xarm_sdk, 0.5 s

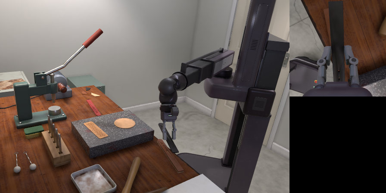R 287 761 92, -17 40 -90, 92 40 0, 24. Camera 244 1585 589, 17 -91 -38, -98 -21 7
arm.set_servo_cartesian([287.2, 761.2, 92.3, -180.0, -25.6, 113.5])
arm.set_gripper_position(290)

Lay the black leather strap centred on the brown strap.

arm.set_servo_cartesian([266.8, 772.2, 92.0, -179.6, -26.1, 120.5])
arm.set_gripper_position(172)
